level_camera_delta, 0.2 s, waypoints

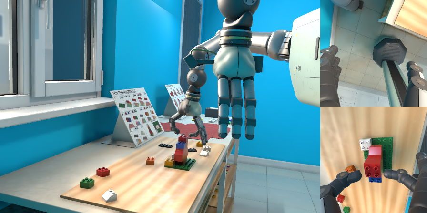R 109 251 1134, -14 99 5, 94 15 -32, 38, tips 0 -30 129, 23 84 142, 0 25 130, -23 85 142. L 141 94 566, 0 100 0, 6 0 100, 126, tips 0 76 145, 23 -74 147, 0 -74 147, -23 -74 147. Base. Camera 373, 1 12 99, 100 -5 0

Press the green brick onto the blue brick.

R500479499500500500508t500497500i500516490m500505501r500515490 L500500500500500500500 B500500500
